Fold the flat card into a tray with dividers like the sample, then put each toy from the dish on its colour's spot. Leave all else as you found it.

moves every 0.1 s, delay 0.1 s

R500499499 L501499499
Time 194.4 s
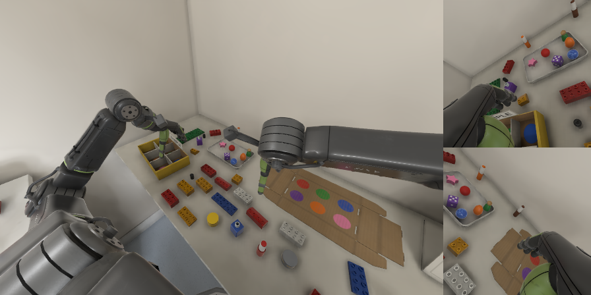C538 R534584324499600500551500586096t515488623i521606624m504606625r487607622l472604602e590529268 L454584362500600500450500413096t515512623i521394624m504394625r487393622l472396602e395583305 E530538

E490503
L500498499 E466510
E433520
E402529
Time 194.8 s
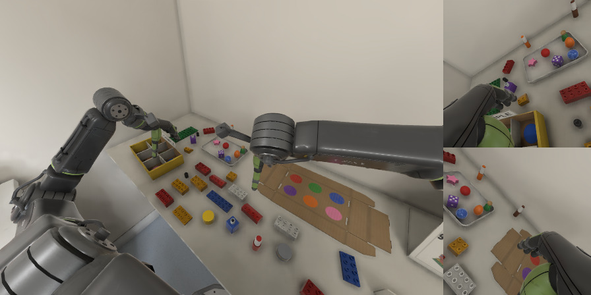C539 R527583327499600500544501590096t515488623i521606624m504606625r487607622l472604602e587529276 L444584358500600500457500410096t515512623i521394624m504394625r487393622l472396602e390583297 E525539

E382535
L501499499 E378536
E391533
E420524
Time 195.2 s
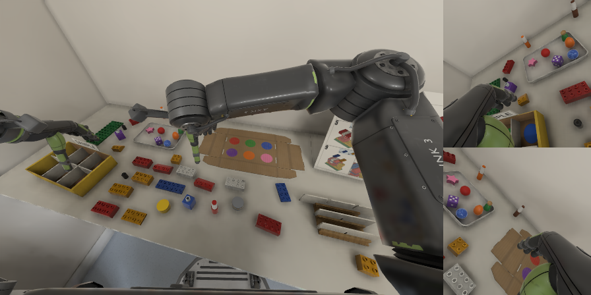C548 R477580330500600499496501600096t515488623i521606624m504606625r487607622l472604602e555526313 L390581319500600500505500400096t515512623i521394624m504394625r487393622l472396602e371580239 E497548

hold
hold
hold
hold
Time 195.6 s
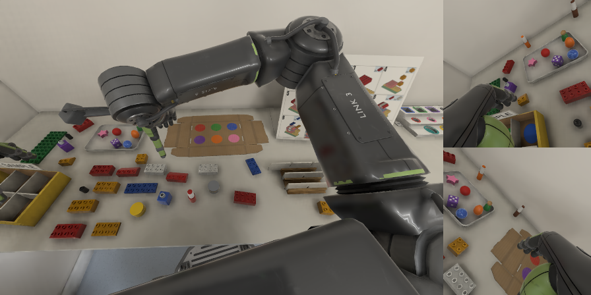C551 R457579324500600499476501597096t515488623i521606624m504606625r487607622l472604602e536525324 L374580295500600500526500403096t515512623i521394624m504394625r487393622l472396602e372579213 E485551

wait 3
R502498500 L501497500
R502492500e499493500 L501492500e500494500
R501484499e499484500 L501484499e501486500
R501477499e499478500 L501476499e500479500
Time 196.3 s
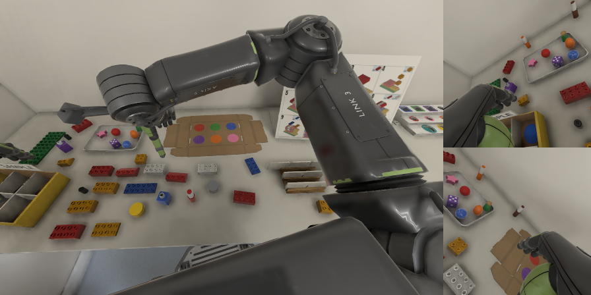C551 R457579324500600499475501597096t515488623i521606624m504606625r487607622l472604602e536525324 L374579294500600500526500403096t515512623i521394624m504394625r487393622l472396602e372578213 E485551

R501474499e499477499 L502473500e499476500
R501474500e499477499 L501474500e499476500
R501477500e499479500 L501477499e500479500
R501481500e499481500 L501481499e501483500
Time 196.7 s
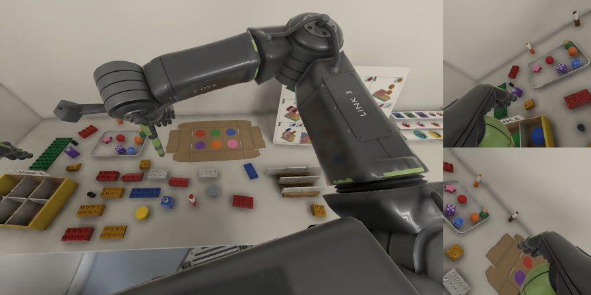C551 R457577324500600499475501597096t515488623i521606624m504606625r487607622l472604602e536524324 L373578294500600500526500403096t515512623i521394624m504394625r487393622l472396602e371577213 E485551

R501487499e498485501 L501487500e503489499
hold
hold
hold
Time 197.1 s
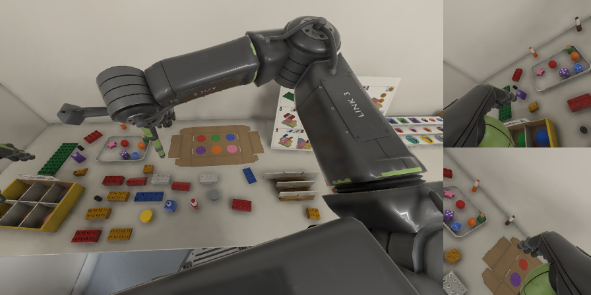C551 R457579324500600499475500597096t515488623i521606624m504606625r487607622l472604602e536525324 L373580294500600500526500403096t515512623i521394624m504394625r487393622l472396602e372579212 E485551

hold
hold
B500500497
B499500485
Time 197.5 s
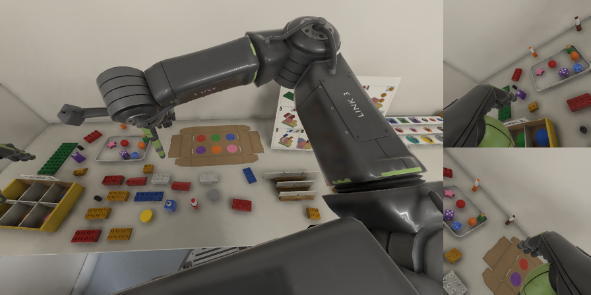C551 R457579324500600499475501597096t515488623i521606624m504606625r487607622l472604602e536525324 L373580294500600500526500403096t515512623i521394624m504394625r487393622l472396602e372579213 E485551

R502499500 B498500467
B497500451
B497500443
B497500443
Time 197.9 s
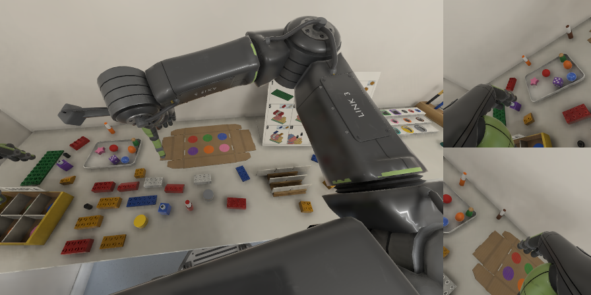C551 R457579324500600499475501597096t515488623i521606624m504606625r487607622l472604602e536525324 L374580294500600500526500403096t515512623i521394624m504394625r487393622l472396602e372579213 E485551

B497500451
B497500466
B499500484
hold
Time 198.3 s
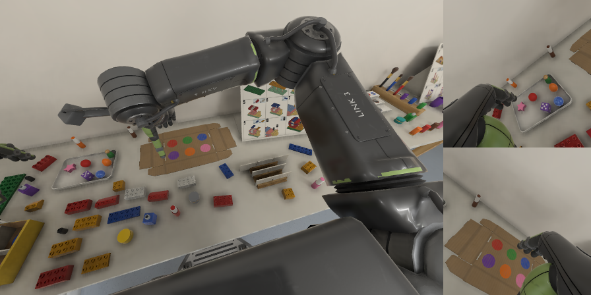C551 R457579324500600499475501597096t515488623i521606624m504606625r487607622l472604602e536525324 L373580294500600500526500403096t515512623i521394624m504394625r487393622l472396602e372579213 E485551

hold
hold
hold
hold
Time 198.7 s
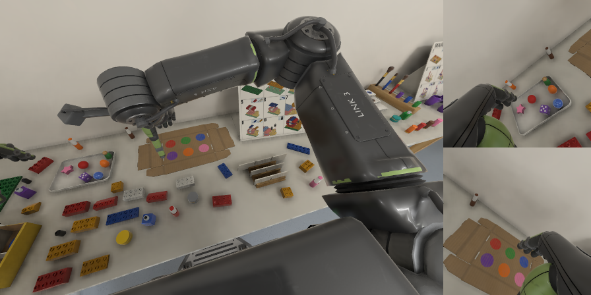C551 R457579324500600499475501597096t515488623i521606624m504606625r487607622l472604602e536525324 L373580294500600500526500403096t515512623i521394624m504394625r487393622l472396602e372579212 E485551

hold
Li498500500m500512501r500507501l500501500
Li496500500m500543488r500533498l502518507
Li495500500m501559464r502562474l505549500
Lm502545454r502556453l507563475
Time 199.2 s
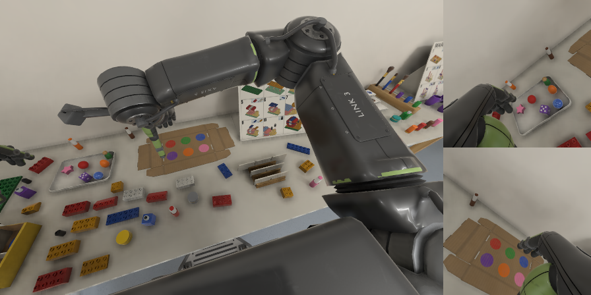C551 R457579324500600499475501597096t515488623i521606624m504606625r487607622l472604602e536525324 L373580294500600500526500403088t515512623i518395624m504423621r487414622l473406607e372579212 E485551

Li498500500m502521464r503532451l505545452
Lm501505484l503518460
Lm501502493r500501490l500500480
Lm500500496l501500497
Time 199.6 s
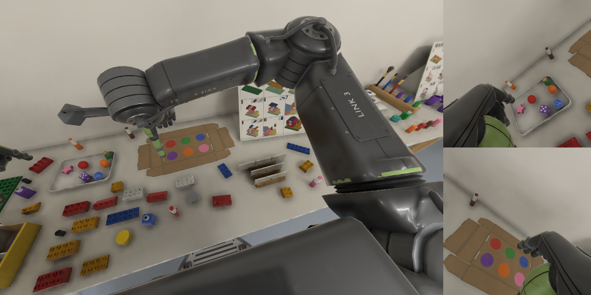C551 R457579324500600499475501597096t515488623i521606624m504606625r487607622l472604602e536525324 L373580294500600500526500403072t515512623i516395624m506456578r490460570l478462564e372579213 E485551

Rm500499500 Lm500500497r500500498l501500498
Ri498500500m500488501r500494501l500499500 Ll501500498
Ri496500500m500457488r500467498l502482507 Lr500500498
Ri495500500m502442464r502438474l505451500 Lr500500498
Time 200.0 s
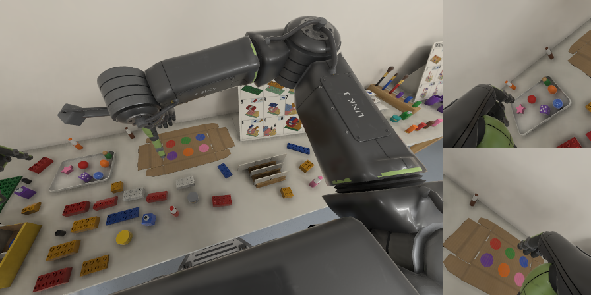C551 R457579324500600499475501597096t515488623i520606624m504599626r487603622l472603603e536525324 L373580294500600500526500403072t515512623i516395624m506456575r490461568l479462561e372579213 E485551

Rm502455454r502444453l507437475 Ll500499499
Ri498500500m502479465r503468451l505455455 Lr500499499
Rm501495484r502492471l503483458
Rm500498493r500499490l500499479
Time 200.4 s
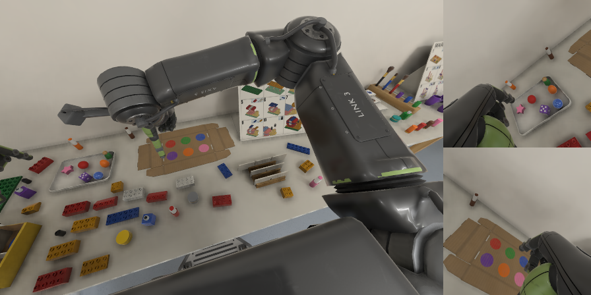C551 R457579324500600499475501597072t515488623i516604624m506544580r490540575l478538573e536525324 L373580294500600500526500403072t515512623i516395624m506456575r490460567l479461560e372579213 E485551

Rm500500495l501500496
R501499499r500501496l501500497
R500500498499500501500r500500498l501500498
R499502495497501503500r500500498
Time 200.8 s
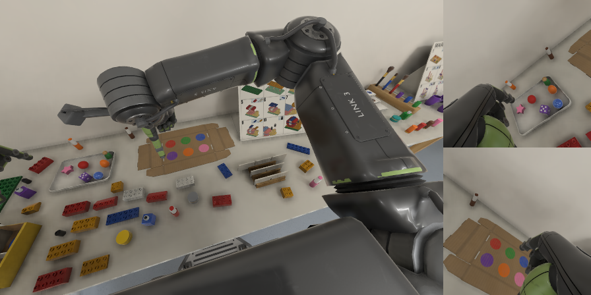C551 R457579324500600499475501597072t515488623i516605624m506544574r490540568l479538561e536525324 L373580294500600500526500403072t515512623i516395624m506456575r490460567l479461560e372579213 E485551

R497504492494501504500r500500499l500501499e501501501
R495505489491501506500e502501501
R494506486488503508500e502503501
R492507482485504510500e504505502
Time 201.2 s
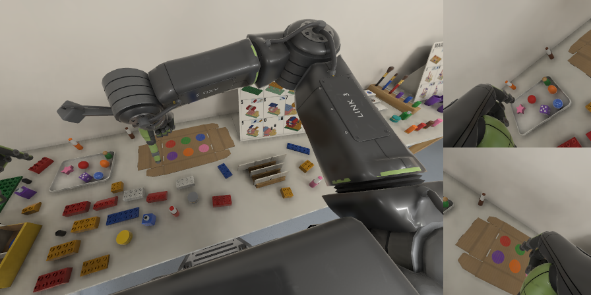C551 R454582320492599489477509597072t515488623i516605624m506544574r490540567l479539559e537526324 L373580294500600500526500403072t515512623i516395624m506456575r490460567l479461560e372579213 E485551

R491507479483505511500e505506503
R490505476480506512500e505506503
R488503473477508513500e506507503
R487500471474509514500e506508503
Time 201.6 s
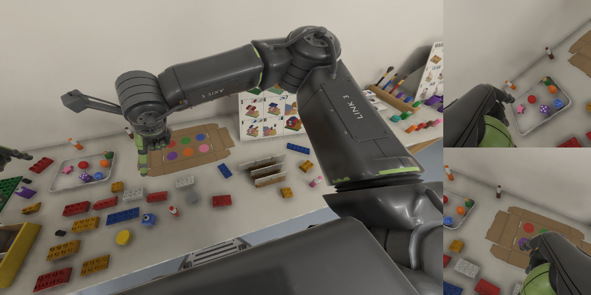C551 R448584310473589464482532593072t515488623i516605624m506544574r490540567l479539559e539528326 L373580294500600500526500403072t515512623i516395624m506456575r490460567l479461560e372579213 E485551

R486495470470511515500e509509504
R486490470467514515500e509510504
R486485471464516514500e510511504
R485478475461517514500e511512504
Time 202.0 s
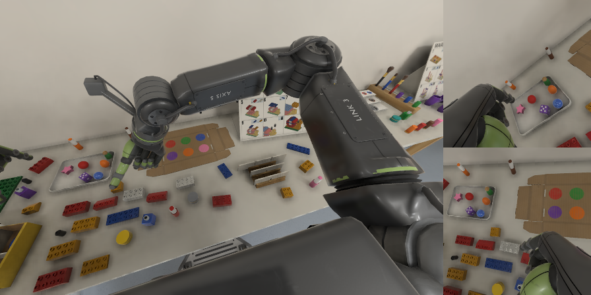C551 R440581295446556437486568572072t515488623i516605624m506544574r490540567l479539559e543532327 L373580294500600500526500403072t515512623i516395624m506456575r490460567l479461560e372579212 E485551

R485473481459519513500e510511503
R487468487456521512500e511513503
R488465496453522512500e512514503
R490463506450523511500e513515503
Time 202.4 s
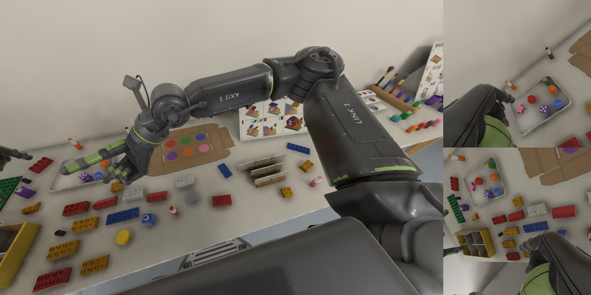C551 R433566289420501439484596522072t515488623i516605624m506544574r490540567l479539559e547537328 L373580294500600500526500403072t515512623i516395624m506456575r490460567l479461560e372579213 E485551

R493463516448523510500e512514502
R496464525447523509500e513515502
R498467532444523509500
R501471537441522509500
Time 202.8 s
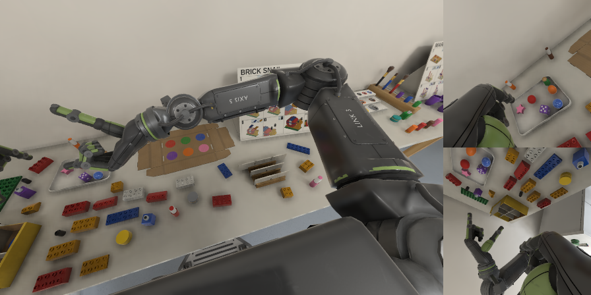C551 R429549300410457490466582455072t515488623i516605624m506544574r490540567l479539559e553542329 L373580294500600500526500403072t515512623i516395624m506456575r490460567l479461560e372579213 E485551

R503477539438520508500
R504484539436519508500
R503494536437518507500e495509500 Le500500500
R503504531439517505500e492504500 Le500499500
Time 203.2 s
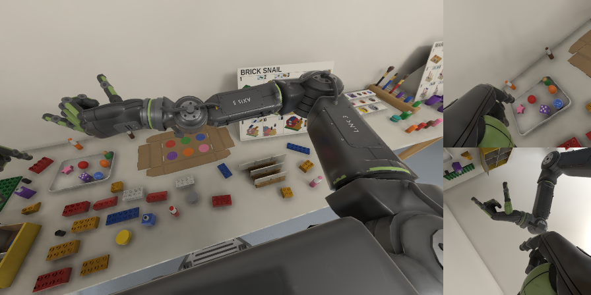C551 R430542320423470557438512422072t515488623i516605624m506544574r490540567l479539559e555548330 L373580294500600500526500403072t515512623i516395624m506456575r490460567l479461560e372579212 E485551

R504512526442517504500e491502500 Le500499499
R505520520446517503500e489501500 Le500499499
R506527515449517501500e489499500 Le500500499
R509530510452518500500e489497499
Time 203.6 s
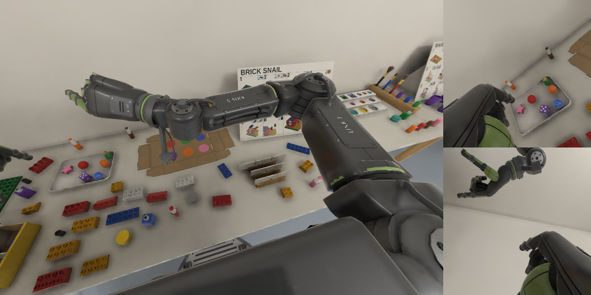C551 R433551332442527577423451459072t515488623i516605624m506544574r490540567l479539559e552550330 L373580294500600500526500403072t515512623i516395624m506456575r490460567l479461560e372578212 E485551

R511532504456519499500e488497500 Le500500500
R514533499459520497500e488497499
R516532496462521496500e489498499
R518529493466522496500e488497499
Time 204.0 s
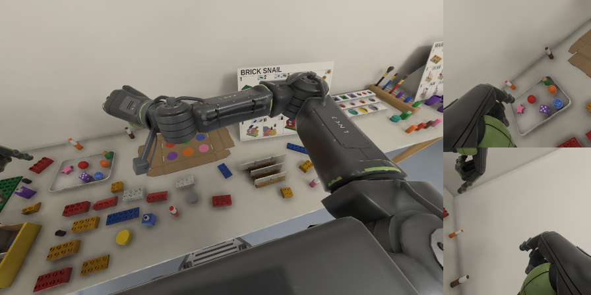C551 R438568332463574556419445519072t515488623i516605624m506544574r490540567l479539559e548549330 L373580294500600500526500403072t515512623i516395624m506456575r490460567l479461560e372579212 E485551

R521527493470523496500e490495499 Le500500500
R522520493474524496500e491491499
R522517495478524495500e491492499
R520510496483523496500e491492499
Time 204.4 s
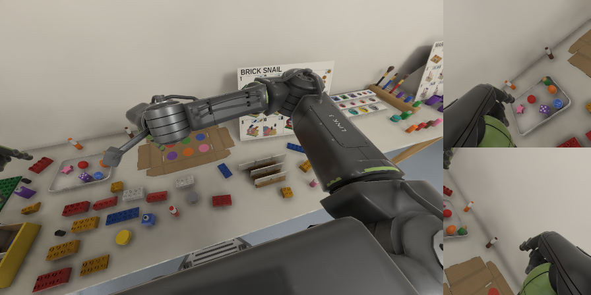C551 R448580328482594528433467567072t515488623i516605624m506544574r490540567l479539559e544547329 L373580294500600500526500403072t515512623i516395624m506456575r490460567l479461560e372578212 E485551

R519507497487521496500e490492498
R518504498490519496500e491493498
R516502498492517497500e494495499
R513500498494514498500e495494499
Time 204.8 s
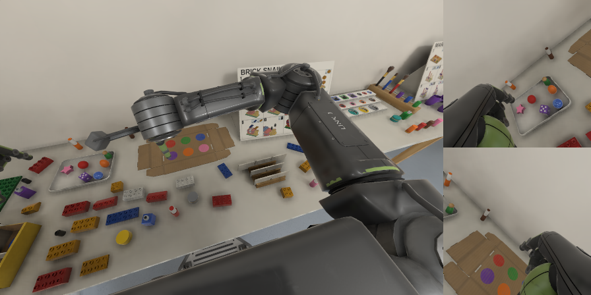C551 R456584327493599513456485589072t515488623i516605624m506544574r490540567l479539559e541544329 L373580294500600500526500403072t515512623i516395624m506456575r490460567l479461560e372578212 E485551

R510500498496510498500
R508500499498507498500
R505499499499505499500
hold
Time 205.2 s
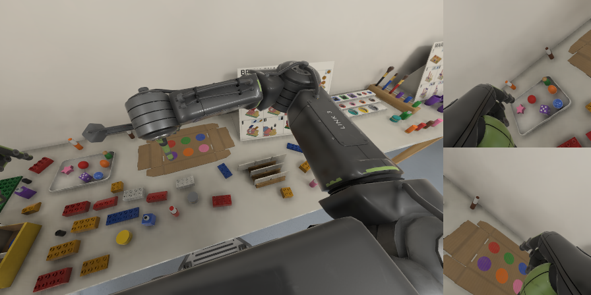C551 R460584326497600508470491595072t515488623i516605624m506544574r490540567l479539559e539543328 L373580294500600500526500403072t515512623i516395624m506456575r490460567l479461560e372578212 E485551

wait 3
R502499499
R502498499
R502498499
hold
hold
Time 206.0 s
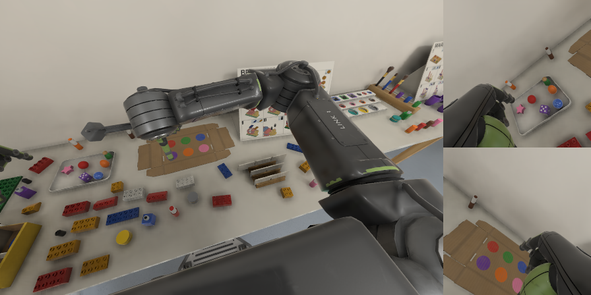C551 R461584326498600509471491595072t515488623i516605624m506544574r490540567l479539559e539543328 L373580294500600500526500403072t515512623i516395624m506456575r490460567l479461560e372578212 E485551

R504502500t500502501i500498501 L509502505500507500500
R507505502t500512501i500489501 L519505512500514500500
R509508503 L527506519500517500500e497496511
R511509504t500513501i499487498 L532508523500517500500e497497517
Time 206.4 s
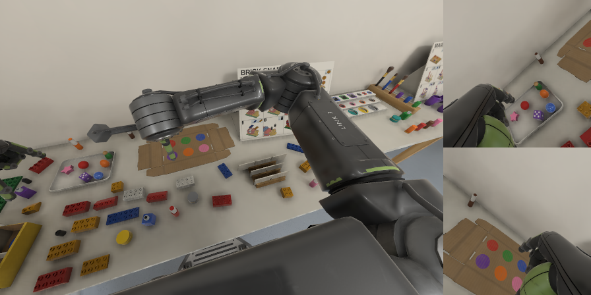C551 R462586327498600509471491595063t515493624i516598625m506544574r490540567l479539559e541544329 L379582298500600500512500401072t515512623i516395624m506457575r490460567l479461560e372578213 E485551

R512511504i499487489 L535510525500517500500
R513512504t500503498i501485483 L537510525501517500500
R514513504t500506493i501490485 L538510525501516500500
R515514505t500510486i500497493 L538510526500516500500
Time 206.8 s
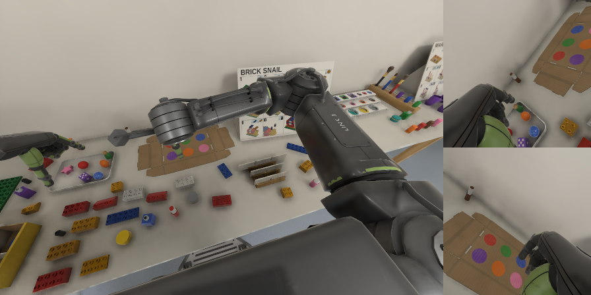C551 R467591328498600509471491595043t515504624i516579612m506544574r490540567l479539559e546547329 L393587309499600499487499401072t515512623i516395624m506457575r490460567l479461560e371577223 E485551

R515515506t500511483i500499498 L537510526500517500500
R515514505t500507492i500498499e517507501 L537510526501517500500
R516515505t500505503i501492498m500500498r500501498l500500499e517505500 L536511525501517500500
R515515505t500501498i500501500m500499500r500500499l500499500 L537510525500517500500
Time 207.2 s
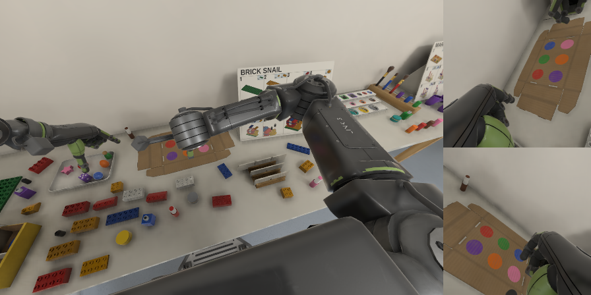C551 R473598331498600508471491595030t516516610i516577607m506544574r490540567l479539559e553551329 L409592320499600499462499407072t515512623i516395624m506457575r490460567l479461560e375584239 E485551

R513516505t500503498i500498500m500500499r500500499 L537510525500516500500
R511517504t500499495i499504501m500500501r500500501l500500501 L537510525500516500500
R510519502t500499497 L536511525501516500500
R507519502 L536510525501516500500
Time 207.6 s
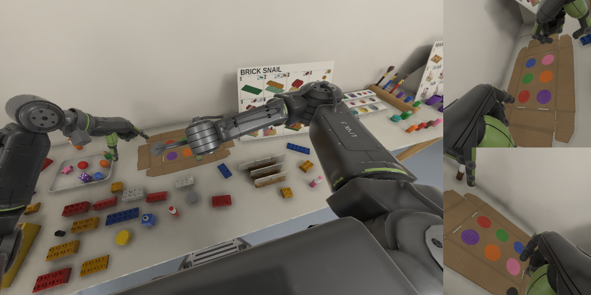C551 R479606333498600508471491595027t516517608i516576607m506544574r490540566l478539559e559554329 L425597331498600499440498420072t515512623i516395624m506457575r490460567l479461560e383588255 E485551

R505520501i500501500 L536510524500517500500
R504518501 L536511524500517500500
R502517500 L535514524501516500500
R501515499e502506500 L533518522501516500500
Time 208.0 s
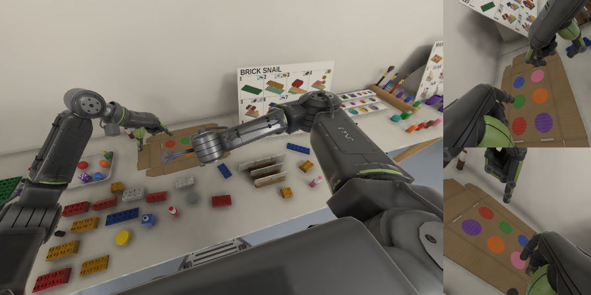C551 R480615333498600508471491595029t516517607i516577608m506544574r490540566l478539560e561560328 L441603343498600499422498438072t515512623i516395624m506457575r490460567l479461560e394589269 E485551

R500513499 L524524516500516500500
R500511499 L514528509500516500500
R500509499 L506526503501517499500
R500507499 L502521500501515499500
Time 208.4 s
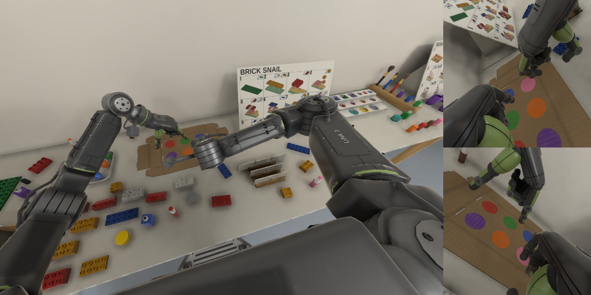C551 R480620333498600508470491595029t516517607i516577608m506544574r490540566l478539560e561563328 L449614349498600499409497460072t515512623i516395624m506457575r490460567l479461560e403590277 E485551

R500503499 L501511499500509500500
hold
hold
hold
hold
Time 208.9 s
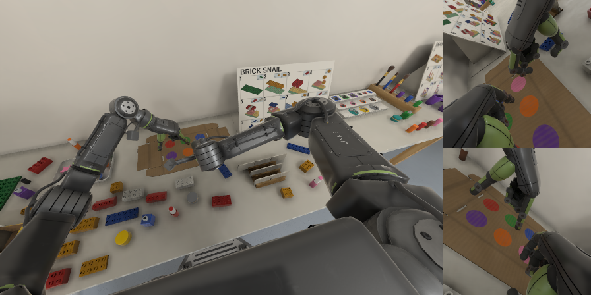C551 R480622333498600509471491595029t516517607i516577608m506544574r490540566l478539560e561564327 L450618349498600499405498470072t515512623i516395624m506457575r490460567l479461560e405591278 E485551

hold
R500499499 L500498499
hold
L500498499
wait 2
R501506504 L498505501
R503512508 L496511503
R503514507 L496512504
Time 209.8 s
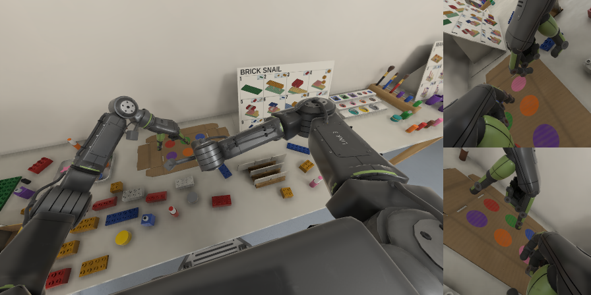C551 R480623334498600509471491595029t516517607i516577608m506544574r490540566l478539560e561565327 L449619349498600499405498470072t515512623i516395624m506457575r490460567l479461560e405591278 E485551

R502512504 L497510504
R501510501 L499510502
R500508500 L500510499
R500506499 L501509499
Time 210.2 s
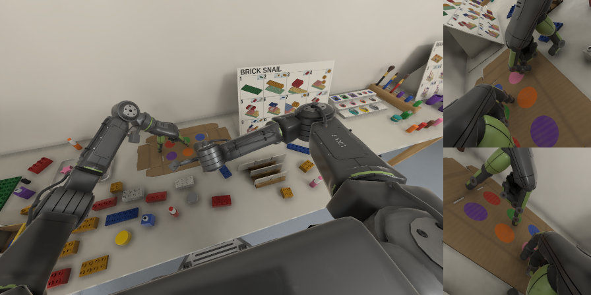C551 R481629336498600508471491595029t516517607i516577608m506544574r490540566l478539560e562568327 L448624351498600499405498470072t515512623i516395624m506457575r490460567l479461560e406592278 E485551

R500503499e500500500 L500507499
Re500497501 L500508499
L500510499
hold
